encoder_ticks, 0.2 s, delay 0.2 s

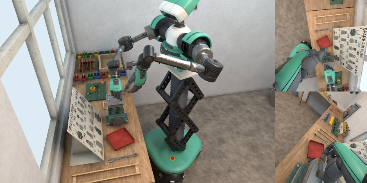R joints 72 14 -79 77 82 -56 -18, 490 110 200, -1 0 -100, 26 97 0, 4, tips 17 33 106, 18 59 108, 6 45 64, -10 42 58, -22 41 52. L joints 95 71 -72 90 -69 91 -49, 501 302 450, 32 -85 -41, 8 -41 91, 10, tips 69 -88 87, 29 -109 120, 5 -116 127, -18 -110 121, -41 -93 104. Torso joints 382. Base. Camera 838 1257 1057, -31 -77 -56, -91 40 -4
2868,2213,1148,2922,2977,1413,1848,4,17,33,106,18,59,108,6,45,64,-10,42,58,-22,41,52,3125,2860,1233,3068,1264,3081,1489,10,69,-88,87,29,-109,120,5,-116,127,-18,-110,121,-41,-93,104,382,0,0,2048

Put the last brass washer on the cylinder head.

2865,2210,1147,2916,2976,1415,1843,0,17,36,105,19,54,106,6,45,64,-10,41,58,-21,41,52,3125,2859,1233,3068,1264,3081,1489,10,68,-87,87,29,-110,120,5,-117,127,-18,-110,121,-41,-93,105,382,0,0,2048
